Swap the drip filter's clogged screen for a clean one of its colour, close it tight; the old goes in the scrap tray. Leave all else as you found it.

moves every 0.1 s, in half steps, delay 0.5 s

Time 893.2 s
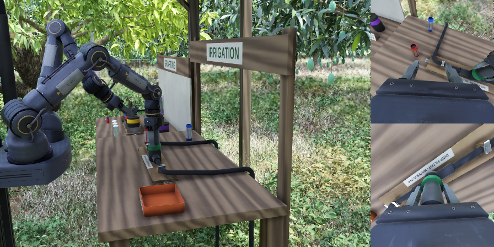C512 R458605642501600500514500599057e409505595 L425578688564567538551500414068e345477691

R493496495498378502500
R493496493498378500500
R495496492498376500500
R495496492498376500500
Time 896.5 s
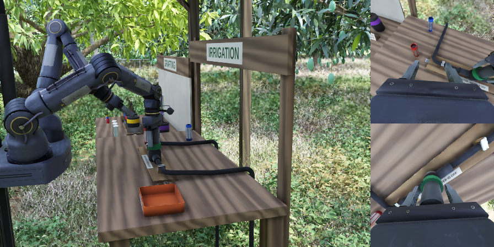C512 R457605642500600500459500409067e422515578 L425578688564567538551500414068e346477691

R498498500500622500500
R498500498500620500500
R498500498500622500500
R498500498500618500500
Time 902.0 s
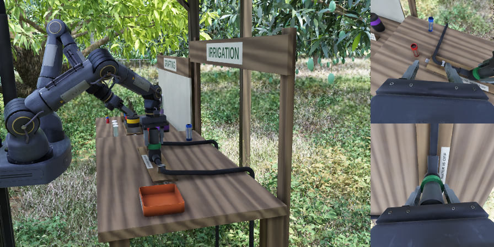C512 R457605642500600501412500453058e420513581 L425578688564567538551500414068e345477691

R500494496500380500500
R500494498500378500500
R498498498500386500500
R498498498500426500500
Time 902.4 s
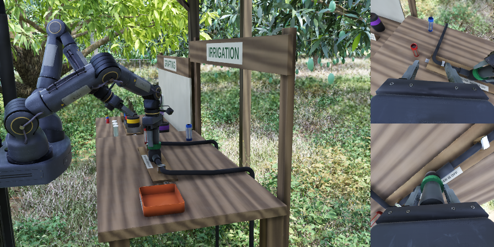C512 R457605642500600500478500402058e423516577 L425578688564567538551500414068e345477691

R498498498
hold
R498500498500500500500
hold
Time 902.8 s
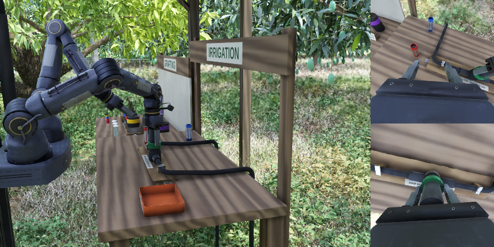C512 R457604641500600500561500421058e426521574 L425578688564567538551500414068e345477691

R498498500500500500510
R498498500500500500509
hold
hold
R498498498500502498500
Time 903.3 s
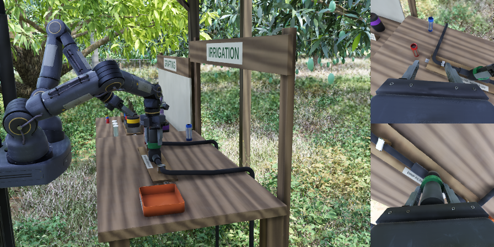C512 R457604641500600500583500445058e426522573 L425578688564567538551500414068e345477691

R498490498500508498500
R498482498500516500500
R500480498500522500500
R500480498500522500469
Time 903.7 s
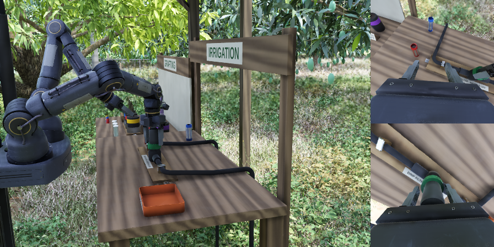C512 R457604642500600500583500445067e426522573 L425578688564567538551500414068e345477691

R498486498500518500500
R498494498500512500500
hold
hold
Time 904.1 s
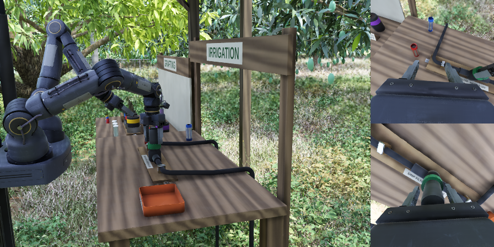C512 R457602641500600500579500439067e426521573 L425578688564567538551500414068e345477691

hold
hold
hold
R498498500500500500493
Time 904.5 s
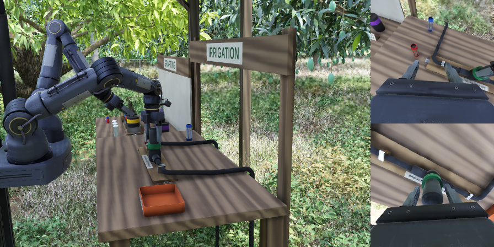C512 R457600641500600500571500430057e425519573 L425578688564567538551500414068e345477691

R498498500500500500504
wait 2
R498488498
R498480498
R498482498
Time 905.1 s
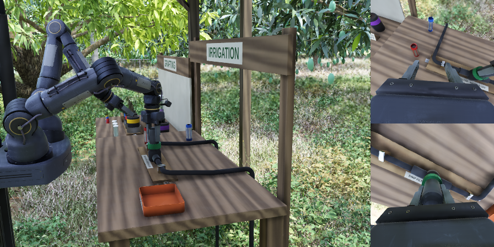C512 R457600642500600500571500430042e425519573 L425578688564567538551500414068e345477691

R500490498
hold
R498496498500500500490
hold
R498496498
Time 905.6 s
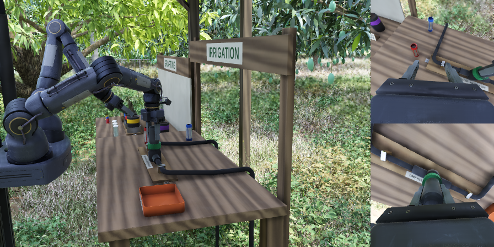C512 R457598642500600500571500430042e424519573 L425578688564567538551500414068e345477691

R500498498500500500504
hold
R498498498
hold
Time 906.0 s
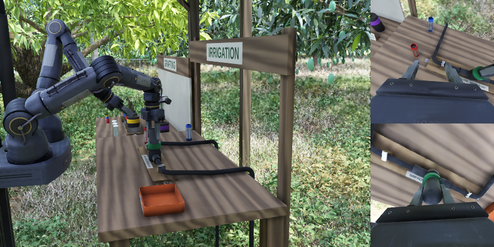C512 R457597641500600500571500430042e424518573 L425578688564567538551500414068e345477691

hold
hold
hold
R498484500
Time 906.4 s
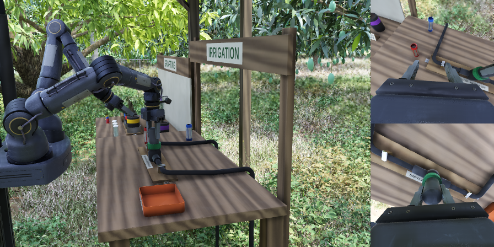C512 R457597641500600500571500430042e424518573 L425578688564567538551500414068e345477691

R498468500
R498452500
R498446498
R498446498e494486497
R498456500
R500466498
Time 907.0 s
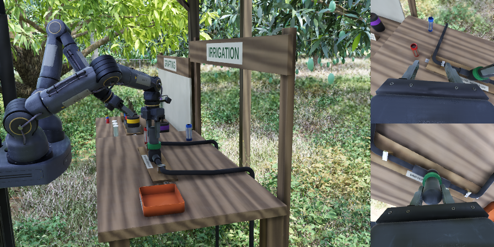C512 R457595641500600500571500430042e424518573 L425578688564567538551500414068e345477691

R498474500
R498486498
R498494498
hold
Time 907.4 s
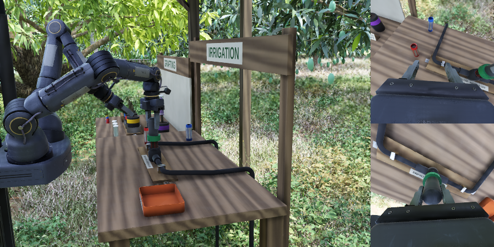C512 R457585641500600500571500430042e422514573 L425578688564567538551500414068e345477691

hold
hold
R498492498
R498486498
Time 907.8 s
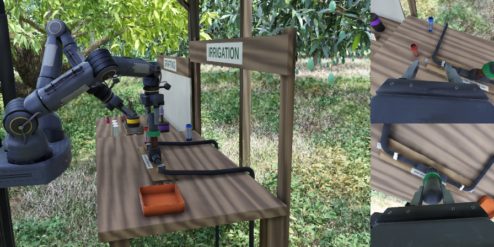C512 R457581642500600500571500430042e421512573 L425578688564567538551500414068e346477691

R498484500
R498484500
R498488498
hold
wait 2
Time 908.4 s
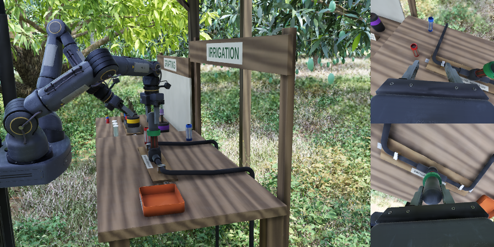C512 R457580641500600500571500430042e421512573 L425578688564567538551500414068e345477691

L503502488502504498503
L509510473501508494500
L519520450503512490500
L529528429505518485500
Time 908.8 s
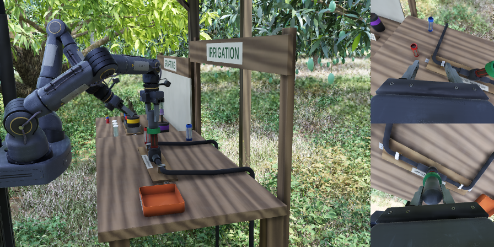C512 R457578641500600500571500430042e421511573 L425578688564567538551500414068e345477691

L540534410506522481500
L543538399506526477500
L542538395506526477500
L542538395508526477500
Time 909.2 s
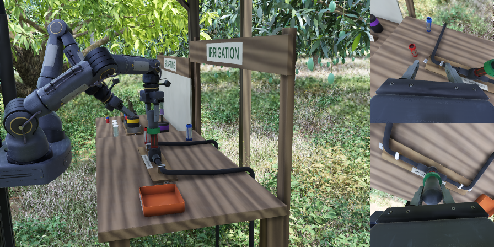C512 R457578641500600500571500430042e421511573 L426579686566566537549499413068e348478690

L542538397508526475500
L543538405508524477500
L543532426506518481500
L545526445505514485500
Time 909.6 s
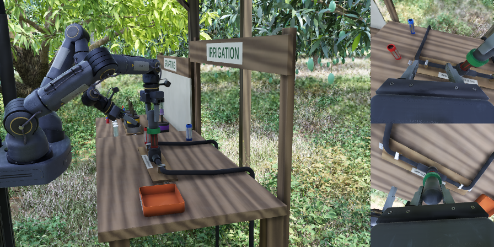C512 R457578641500600500571500430042e421511573 L434586669578556528536498407071e371485685

L548520473
L550516493502504498500
L551512503
L549512507
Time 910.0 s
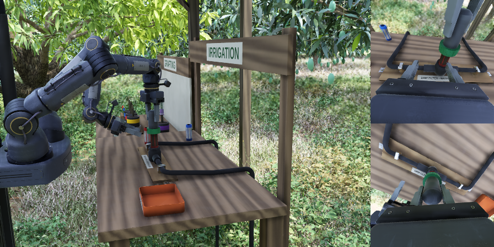C512 R457578641500600500571500430042e421511573 L443594648590541516518498402071e395500672

L543510506
L535508505e507512511
L522504502e507512509
L510500501
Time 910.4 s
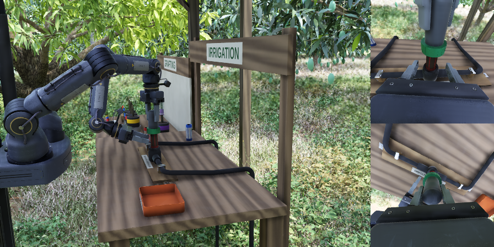C512 R457578641500600500571500430042e420511573 L453599641593534511511500401071e402508666

hold
hold
L498500500500500500460
L498500500500500500460
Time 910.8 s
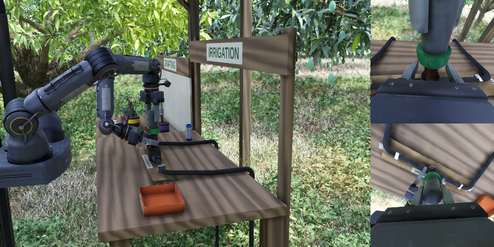C512 R457578641500600500571500430042e420511573 L463602642593534510511500401071e403511668

L498498498500500500460
L498498498
L498498498500500498464
hold
L498498500500500500500
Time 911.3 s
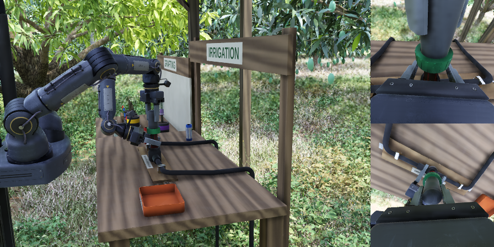C512 R457578641500600500571500430042e421511573 L464602642593534510511500401071e404511669

hold
hold
L498498498500500500494
hold
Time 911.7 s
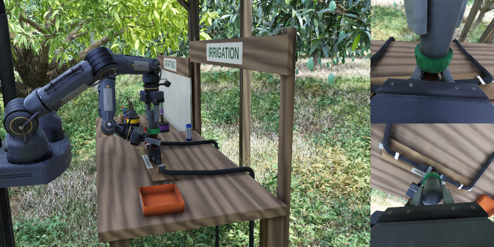C512 R457578641500600500571500430042e421511573 L464602642593534511511500401033e404511668

hold
R498494500
R498490500
R498480500
R498470498
R498462498
R498458498
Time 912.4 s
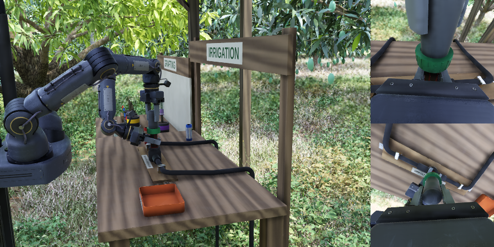C512 R457578641500600500571500430042e421511573 L464602642593534511511500401030e404511668

R498466500
R498476500
R498488498
R496494498
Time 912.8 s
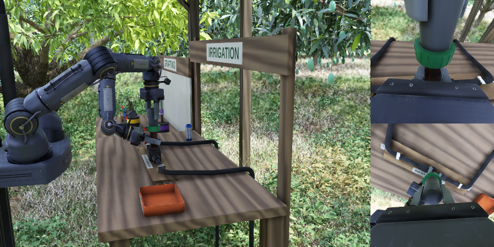C512 R457574641500600500571500430042e420510573 L464602642593534511511500401030e404511668

hold
hold
hold
hold
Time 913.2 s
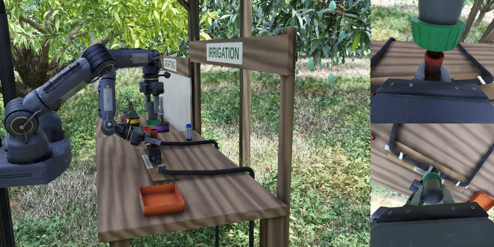C512 R457568642500600500571500430042e418508573 L464602642593534511511500401030e404511668

L498502498
L498506498
L498510498
L498510498
L498508498
L498498498
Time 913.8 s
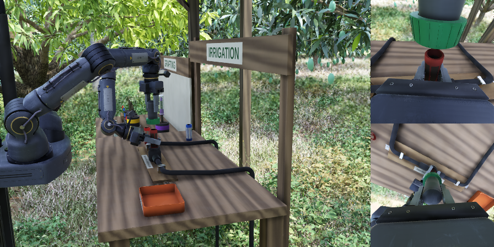C512 R457567641500600500571500430042e418508573 L464602642593534511511500401030e404511668

hold
hold
L498498498
hold
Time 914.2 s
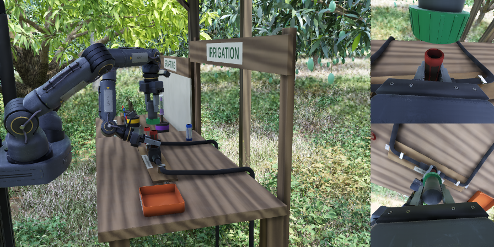C512 R457567641500600500571500430042e418507573 L464603642594534511511500401030e405513668

hold
L498498498500500500538
hold
hold
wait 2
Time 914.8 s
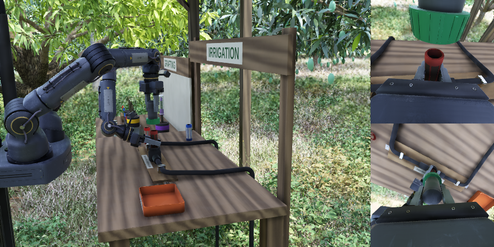C512 R457567641500600500571500430042e418508573 L464604642593534511511500401030e405512668

hold
hold
hold
hold
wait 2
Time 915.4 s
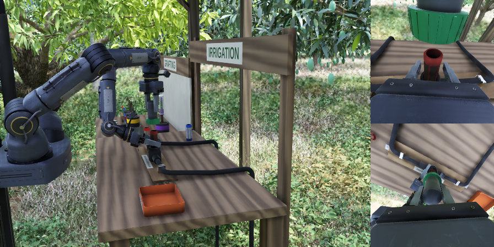C512 R457567641500600500571500430042e418508573 L464603642593534511511500401064e405512668

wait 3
R504496498502502498500
R512492495503506494500 L496498500
R525486490505512489500 L492492501498500504500
R537480486508518483500 L486482499499500508500
R548474481512522479500 L476466498498500518500
R556470479514526477500 L463452495497500526500
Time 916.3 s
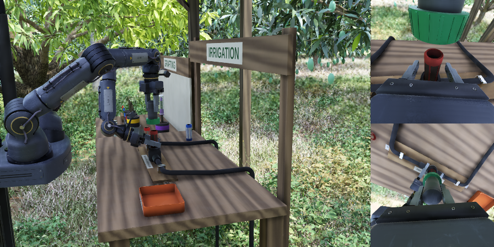C512 R457567641500600500571500430042e418508573 L464603642593534511511500401068e404512668

R558468478516526476500 L453440494495500533500
R558468478516526476500 L449440495495500537500
R560468478518526476500 L453442494495500535500
R558468478520526476500 L461452494497500528500
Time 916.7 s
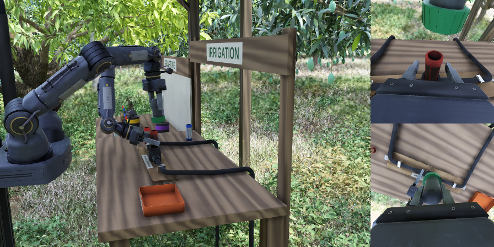C512 R464564639509600504564497423042e417506571 L463601642592538511511500401068e403510669

R558468478522524476500 L476472496498500516500
R556468479522524478500 L490488499
R560466478522524478500
R558466478522522480500
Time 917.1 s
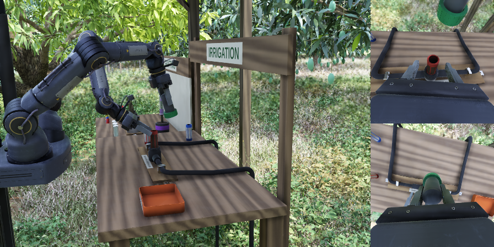C512 R476558635527596512548497412042e415502565 L453589641580559509511500401068e387492673

R548468481522520482500
R541474484519516486500
R525482490513510489500
R516488494507506493500
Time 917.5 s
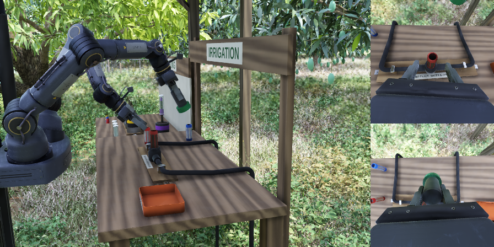C512 R489552630545587519531505405042e413499559 L449584641574567508511499401068e376484675

R504494498
hold
hold
hold
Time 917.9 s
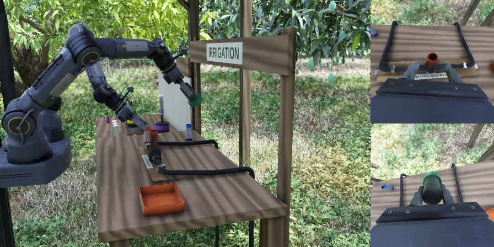C512 R499546627557578524520516403042e411498556 L449584641574567508511499401068e376484675

hold
R496498502
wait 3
L504508500
L510520501
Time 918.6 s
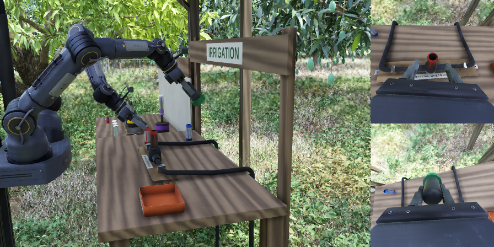C512 R501545626559577525518518403042e411498555 L449584641574567508511499401068e376484675

L518536502
L526550503500500500482
L535556505
L537554505
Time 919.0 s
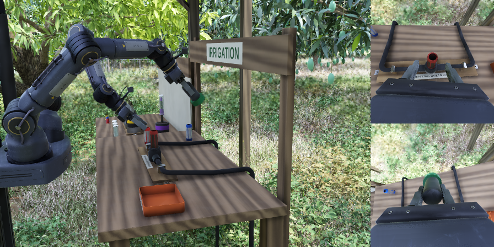C512 R500545626559577525518517403042e411498555 L449585641574567508511499401068e376484675

L535544505
L528532503
L518520504
L510510503
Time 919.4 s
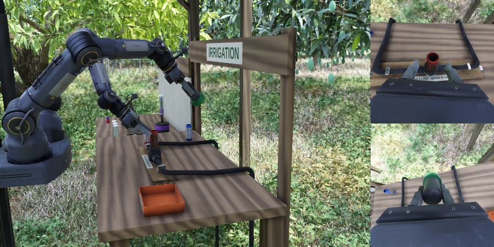C512 R500545626559577525518517403042e411498555 L454593641574567508511500401067e383489674

hold
L500500498
L498498498500500500477
hold
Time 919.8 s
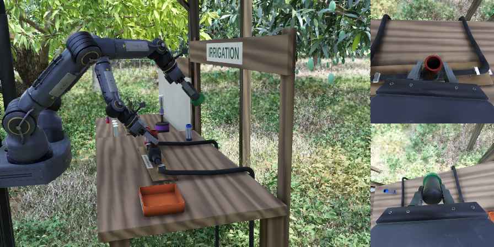C512 R501545626559577525518517403042e411498555 L462602642574567508511500401050e392497672

L498498500
hold
hold
hold
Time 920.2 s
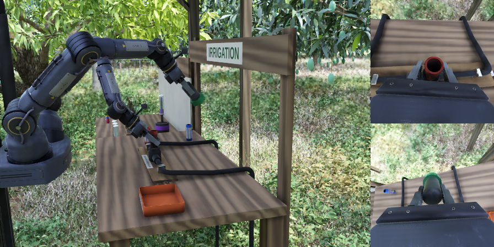C512 R500545626559577525518517403042e411498555 L463603642574567508511500401050e394498673

hold
L498498500500500500496
hold
hold
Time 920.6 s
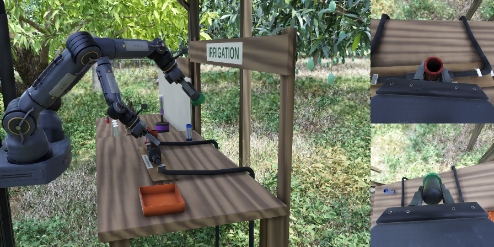C512 R500545626559577525518517403042e411498555 L463603642574567508511500401031e394498672

L498494500
L498486500
L498468500
L498450496
L498438484500502500500
L503438466500506500500
L506452437502510502500
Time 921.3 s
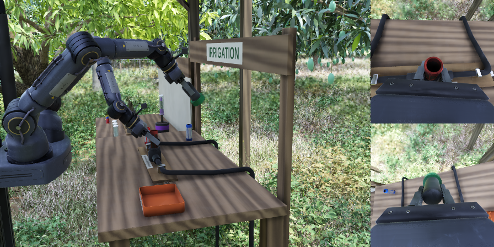C512 R501545626559577525518517403042e411498555 L463603642574567508511500401031e393498672

L510470413500516502500
L512488394500518502500
L513496386500520502500e528522455
L513500380500522500500
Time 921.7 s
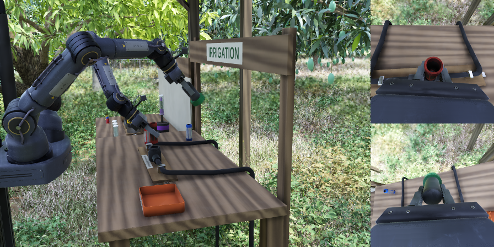C512 R500545626559577525518517403042e411498555 L463592640574567507510499401031e387492672

L512500378500522500500
L512500378498522500500
L512498378498522500500
L513500384500520498500
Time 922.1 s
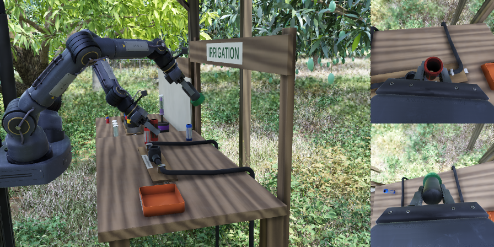C512 R501545626559577525518517403042e411498555 L465587621573568500499500400031e386491665

L511500382500520498500
L511498380498522498500
L513498380498522498500
L513500382498522498500e525558447
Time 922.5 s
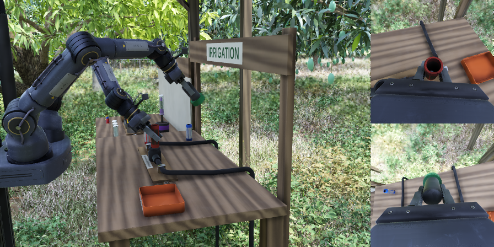C512 R500545626559577525518518403042e411498555 L468588596571569488484500401031e392496654

L511504384500520498500e523566446
L512516392500516496500e518572440
L511532401498512496500
L510550411498508498500
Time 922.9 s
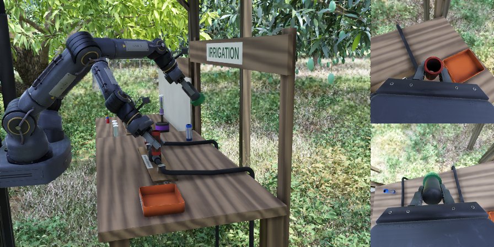C512 R500545626559577525518518403042e411498555 L471588571569569478469500405031e396504642

L507558427
L505556445
L504546457
L502524480
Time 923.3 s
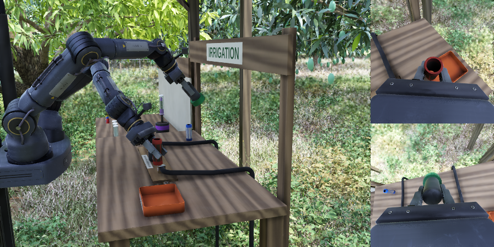C512 R501545626559577525518518403042e411498555 L474591547567568469457500410031e400516630

hold
hold
hold
L498498502
